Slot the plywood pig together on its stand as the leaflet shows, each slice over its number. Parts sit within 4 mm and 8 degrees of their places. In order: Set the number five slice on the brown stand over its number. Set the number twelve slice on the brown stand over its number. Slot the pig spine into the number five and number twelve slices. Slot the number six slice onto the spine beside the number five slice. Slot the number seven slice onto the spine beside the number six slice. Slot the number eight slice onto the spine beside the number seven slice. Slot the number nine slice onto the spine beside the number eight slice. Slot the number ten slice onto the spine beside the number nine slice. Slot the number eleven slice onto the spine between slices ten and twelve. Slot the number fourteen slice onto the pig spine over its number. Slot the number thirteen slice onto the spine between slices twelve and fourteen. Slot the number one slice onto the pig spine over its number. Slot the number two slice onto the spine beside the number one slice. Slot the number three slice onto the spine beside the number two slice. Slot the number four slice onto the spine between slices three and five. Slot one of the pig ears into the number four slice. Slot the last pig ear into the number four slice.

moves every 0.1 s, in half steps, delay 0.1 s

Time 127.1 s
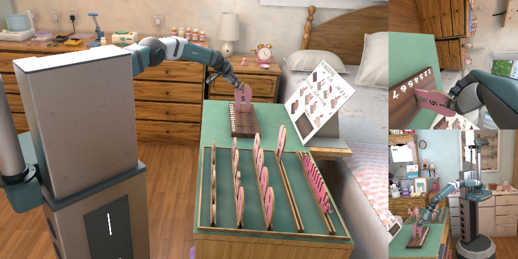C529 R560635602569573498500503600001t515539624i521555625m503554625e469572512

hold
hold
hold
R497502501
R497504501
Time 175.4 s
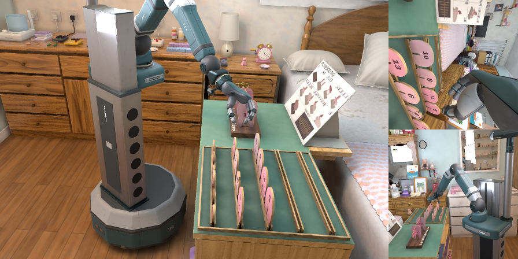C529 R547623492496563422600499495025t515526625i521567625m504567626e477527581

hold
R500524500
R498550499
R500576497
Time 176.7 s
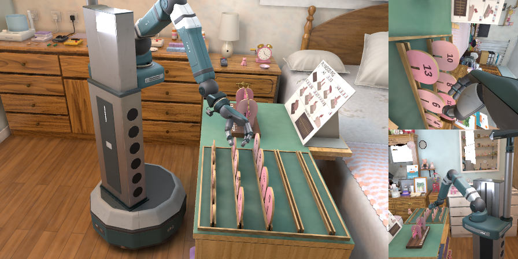C529 R547646492496563422600500495025t515526625i521567625m504567626e485540572

R499536502t500506499i500495500m500494499
R499540502t500506499i500493499m500494499
R500534500t500505500i500493500m500494500
R500520500
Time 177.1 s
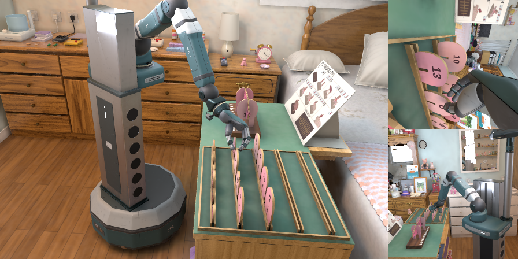C529 R547652492496563423600500495011t515534624i521561625m504560625e486543570

Rt500504500i500495500m500495500
Rt500505500i500493500m500494500
Rt501504499i499497499m501499499
Rt501510496i499494497m501498498
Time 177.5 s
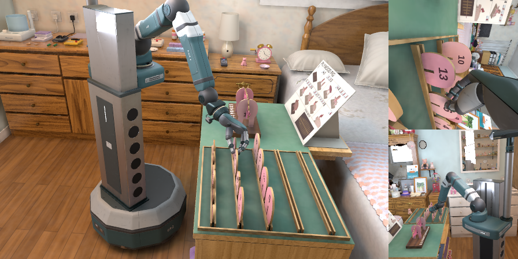C529 R547654492496563423600500495003t515537625i522555626m503555626e487545569

Rt502516493i499491495m501497497
Rt502517493i499490495m500495497
hold
Rt502515495
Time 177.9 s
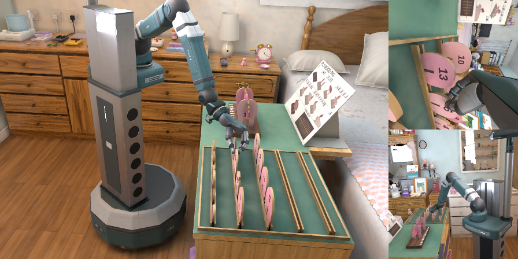C529 R547654492496563423600500495001t515539624i521555625m504555625e487545569

R500498500
R500488500
R500476500
R498456499
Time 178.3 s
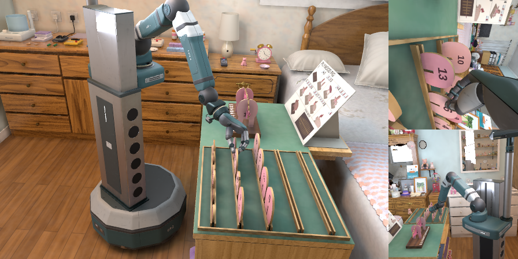C529 R547654492496563423600500495001t515539624i521555625m504555625e487545569

R498438499
R500414500
R499398502
R499390502
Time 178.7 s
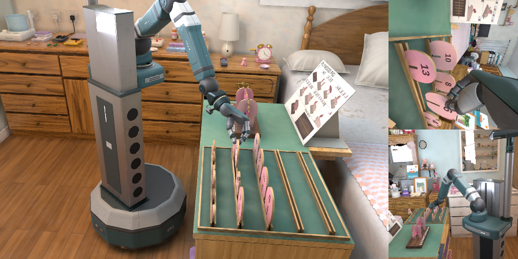C529 R547641492496563423600500495001t515539624i521555625m504555625e483537574

R500390500
R510392500500498500500
R525398505500496500500
R555428512498492499500
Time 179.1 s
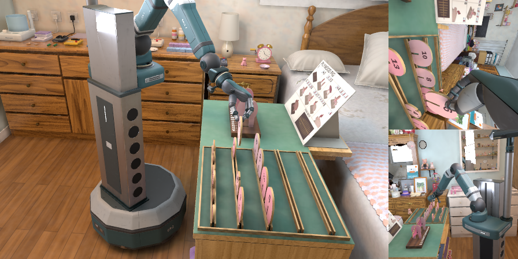C529 R547618492496563422600500495001t515539624i521555625m504555625e475526583

R583462519498488499500
R602490521498486499500
R607500523497486497500
R609504528497486497500
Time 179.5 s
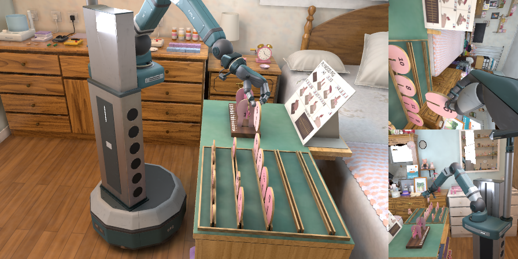C529 R563608495503563422600500503001t515539624i521555625m504555625e479526585

R608504529497486497500
R595504526498488496500
R575504522500490497500
R544502516498494499500
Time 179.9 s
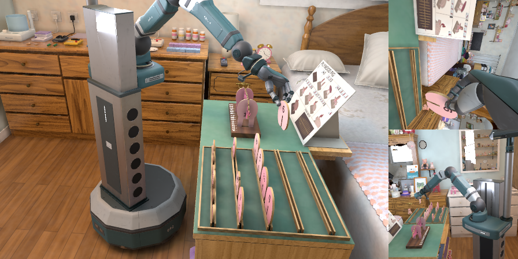C529 R584609500511561422599498513001t515539624i521555625m504555625e489533584

Rt501515494
R503500503
hold
B500500501
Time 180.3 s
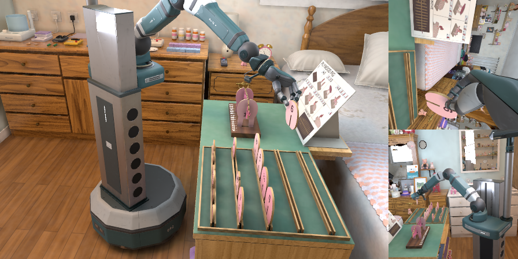C529 R590609502514561422599498515001t515539624i521555625m504555625e491536584

B497500504
B491500511
B484500517
B477500521
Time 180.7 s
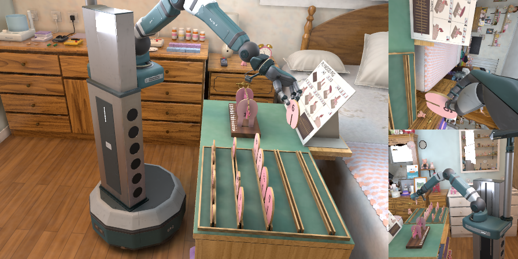C529 R592609505515561422598498518001t515539624i521555625m504555625e491536584

R500500500 B470500526
B463500532
B457499540
R499498501 B452499548
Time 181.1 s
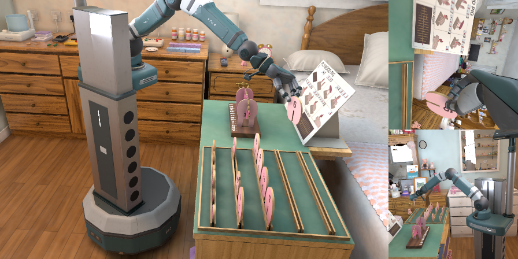C529 R594609512523561424596498527001t515539624i521555625m504555625e486536581

B447499554
B442498561
B438498568
R501500502500500500500 B435497574
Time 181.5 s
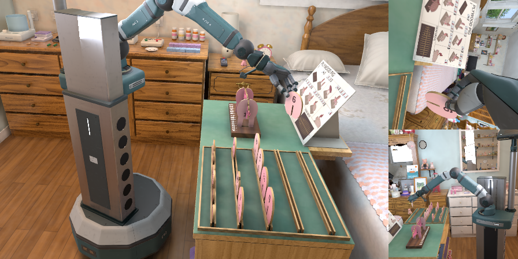C529 R595609524536561429590497543001t515539624i521555625m504555625e477536573

B432496578
B429496583
B426496584
B426495586
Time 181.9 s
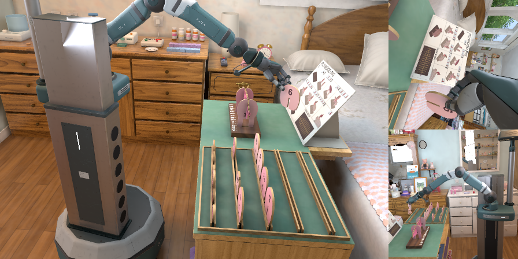C529 R593609540551561439578497562001t515539624i521555625m504555625e467536562

B425495588
B426494587
B427494586
B428494584
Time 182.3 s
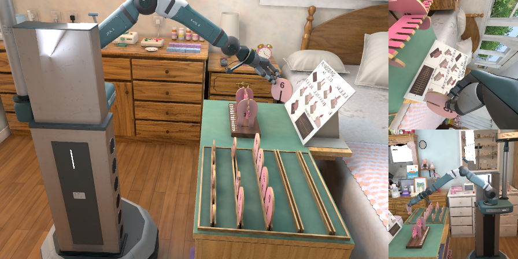C529 R588609557564561454560497580001t515539624i521555625m504555625e460536547

B429495580
B432495577
B436495574
B440496569
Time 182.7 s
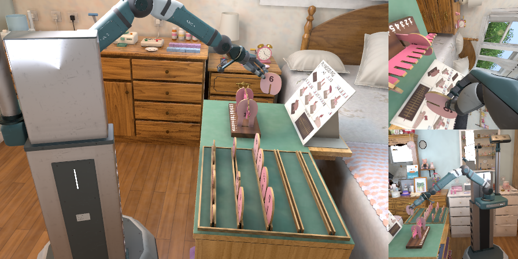C529 R579609572573561470540497592001t515539624i521555625m504555625e457536532

B445496563
B449497558
R499500502 B455497551
B461498543
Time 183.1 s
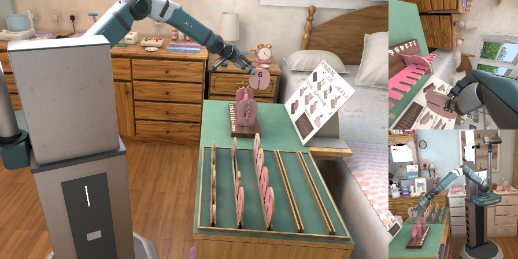C529 R568609583578561485521497598001t515539624i521555625m504555625e457536520

R500500500 B468498536
B474499528
R500500500 B481499520
B488499512
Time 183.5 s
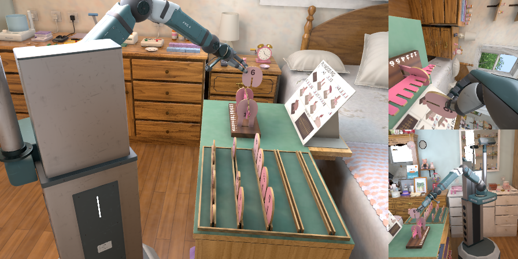C529 R562609588579561494510497599001t515539624i521555625m504555625e458536512

R502500501 B495499506
hold
R500500500
hold
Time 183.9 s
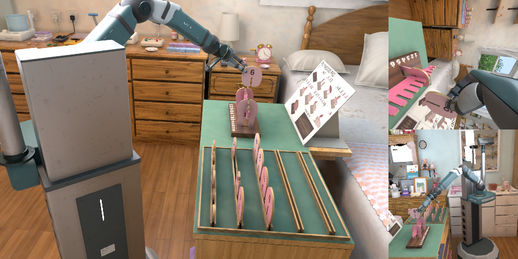C529 R562609587579561495508497600001t515539624i521555625m504555625e459536510

hold
hold
hold
hold
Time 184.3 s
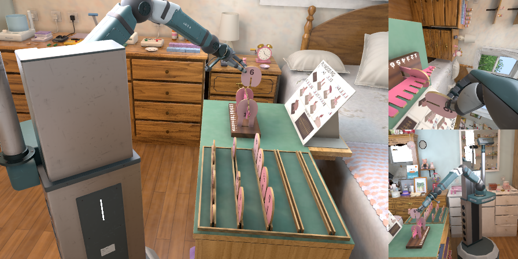C529 R561609588579561495508497600001t515539624i521555625m504555625e459536511

hold
R497502516499498502500 B500500500
R493508532497494501500
R490522542497494501500
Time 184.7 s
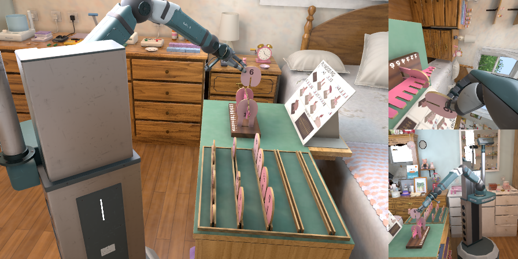C529 R561609589579561496507498600001t515539624i521555625m504555625e459536511

R489532541497494501500
R490534529497496501500
R496530513
R497518505
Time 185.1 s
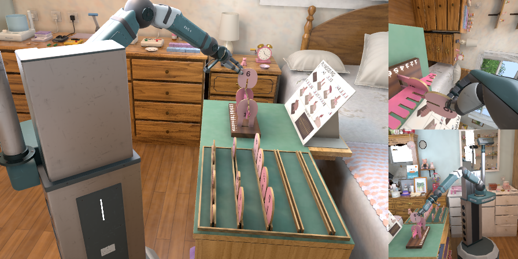C529 R559615597578562498503500600001t515539624i521555625m504555625e460541516

R499508502500500500500
hold
hold
hold
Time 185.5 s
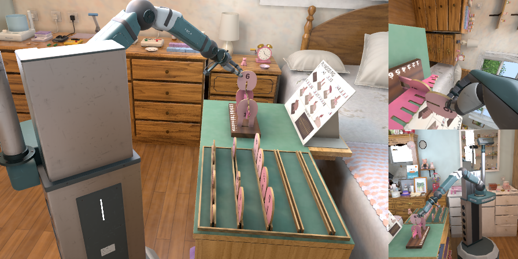C529 R559618597578562498503500600001t515539624i521555625m504555625e461543516

hold
R497500501
R498504499
R500514500
R500524500i500491497
R500530500
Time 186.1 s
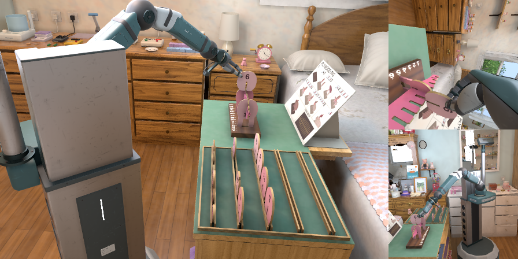C529 R559619597578562498503500600001t515539624i521555625m504555625e461543517

R500532500
R500532500
R500528500
R500518500
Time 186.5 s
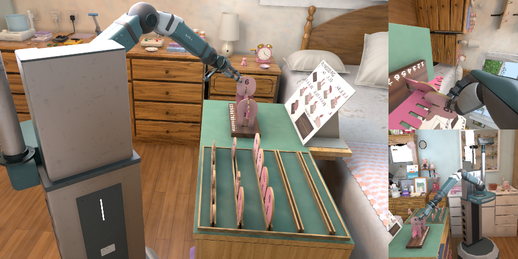C529 R559625597578562498503500600001t515539624i522555625m504555625e463546518

hold
hold
hold
hold
R498502499503500499500
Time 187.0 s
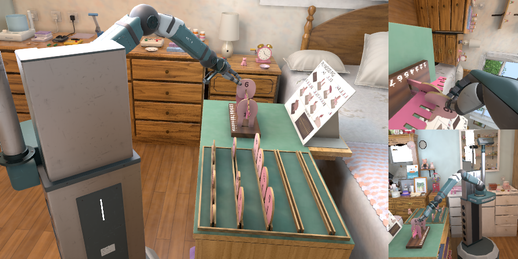C529 R559628597578562498503500600001t515539624i522555625m504555625e463547518

R497506501505502498500
R497516501
R500528500
R500536500
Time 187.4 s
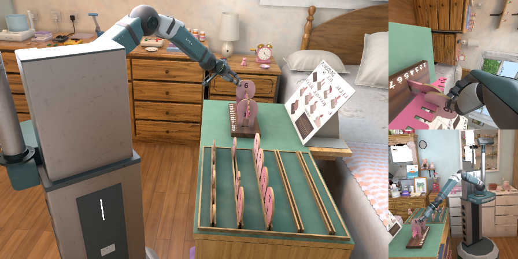C529 R559630598579562499503498600001t515539624i522555625m504555625e463548519

R500536500
R500534500501500498500
R500532500
R500522500
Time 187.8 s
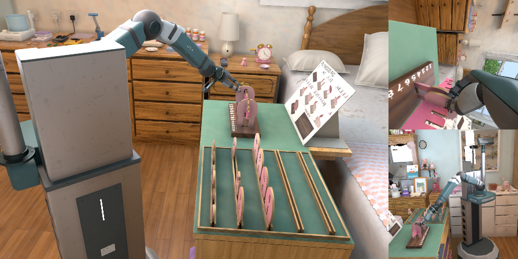C529 R559637598579561499503497600001t515539624i522555625m504555625e465552520

hold
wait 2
Rt501511496i499493497m500496498
Rt500504499i500498499m500499499
Rt500499500i500501500m500501500
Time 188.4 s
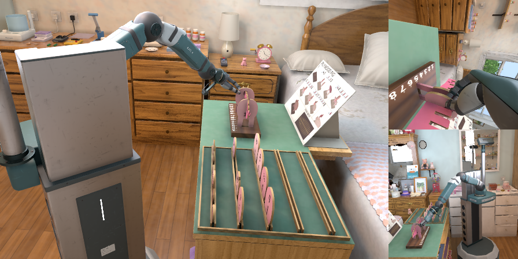C529 R559639598579561499503497600001t515539624i522555625m504555625e466553521

Rt500497500i500503500m500503500
hold
hold
hold
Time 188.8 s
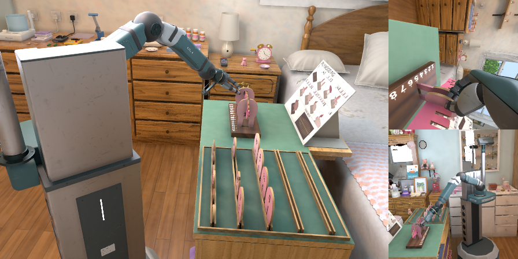C529 R559639598579561499503497600006t514536624i522557625m504557624e466553521

R498500499m500502501
R496496500
R484482501500498500500t500501500
R473464500498496499500
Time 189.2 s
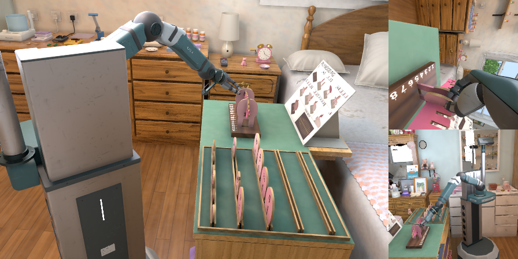C529 R558639597579561499503497600007t514536624i522558625m504558625e465553521

R476440490499498502500i500501500
R487428476501502503500t501499500
R505446445501508503500
R515474416499512502500
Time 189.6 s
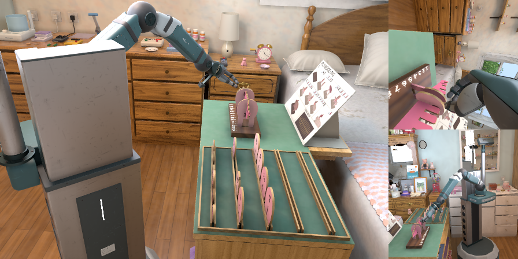C529 R554628596579561500503497600007t514536624i522558625m504559625e461544517

R522492401499514502500
R522496397497514501500
R523496395497514501500
R523494395497516501500
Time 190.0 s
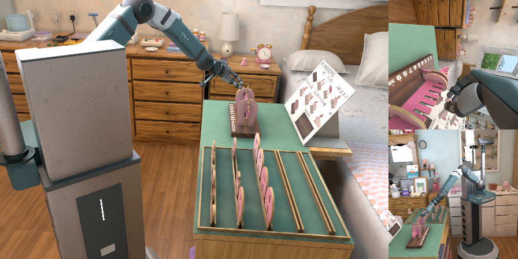C529 R557625577578562492511498599008t515535624i522559625m504559625e460536509

R523494395499516502500
R520496396497516501500
R518496409497514501500
R514496427497512501500
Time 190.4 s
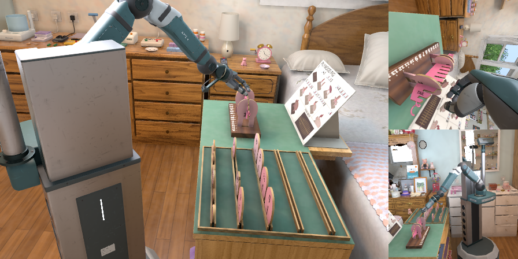C529 R561624555576562483522499597008t515535624i522559625m504559625e460531500

R508498457
R504498482
hold
hold
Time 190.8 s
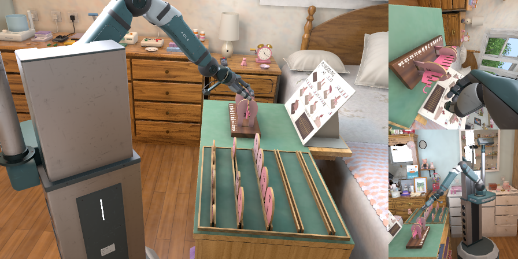C529 R563623545575563479527500596008t515535624i522559625m504559625e460529497

hold
hold
R501500498
hold
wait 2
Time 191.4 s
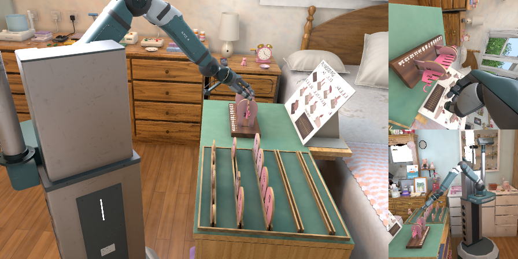C529 R563623545575563479527500596008t515535624i522559625m504559625e460529497

B501500498
B504500493
B509500485
B514500477
R500500500 B518500470
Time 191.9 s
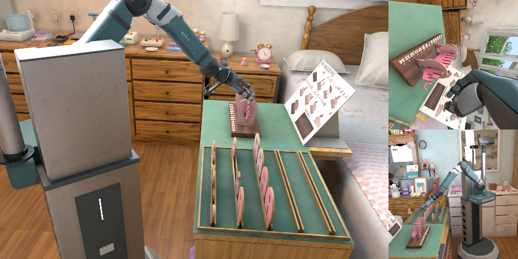C529 R564623543574563477529500596008t515535624i522559625m504559625e460529497

B522499462
R503500499 B527499454
B531499448
R500500500 B534498442
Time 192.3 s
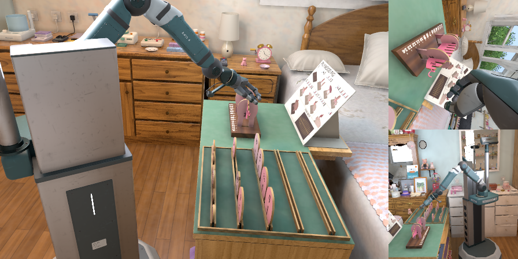C529 R568623534572563469540500592008t515535624i522559625m504559625e459529500

B537498435
B541497431
B543497427
R500500500 B546497422
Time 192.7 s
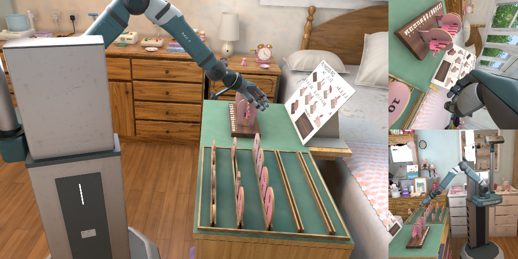C529 R572623519565563456556500583008t515535624i522559625m504559625e459529505

R500500498 B547496420
B549496416
B550496414
B550496415
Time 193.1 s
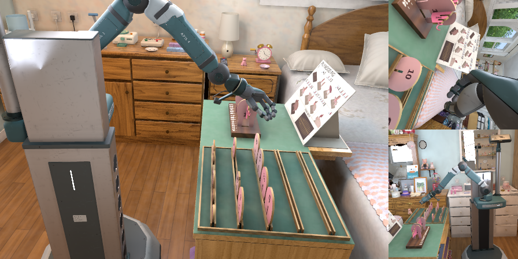C529 R573623498552562442574500567008t515535624i522559625m504559625e460529511

B550496414
B550496414
B549496416
B548496418
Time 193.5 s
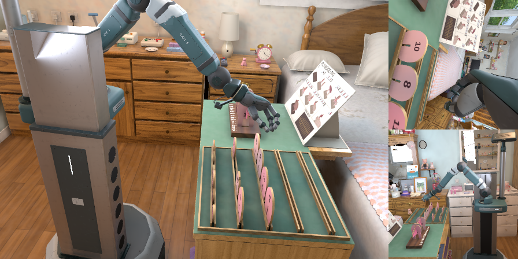C529 R569623477536562431588500547008t515535624i522559625m504559625e463529518

B546496421
B544496425
B542497430
B538497436
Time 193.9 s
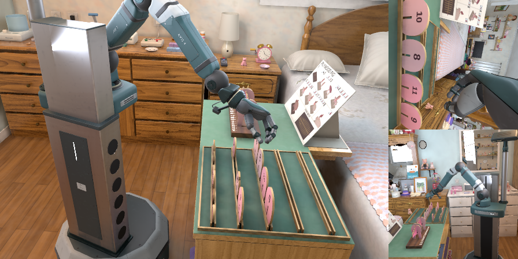C529 R560623458519562424597500525008t515535624i522559625m504559625e467529523

B535497441
R499500498 B532498446
B528498454
R501500501 B523498460
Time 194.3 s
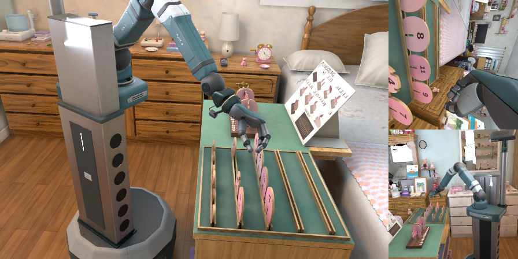C529 R551623446505563422600500507008t515535624i522559625m504559625e471529527

B519498468
B515499476
B510499484
R502500501 B505499491
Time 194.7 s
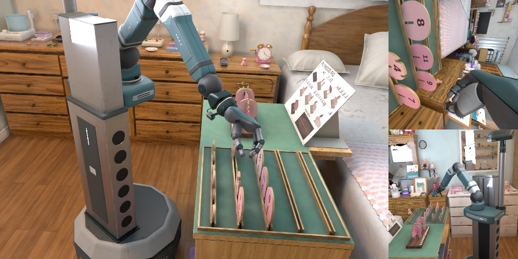C529 R545623440497563422600500497008t515535624i522559625m504559625e473529528

hold
hold
hold
R498522496t500492500i499508500m501508500 B500500500
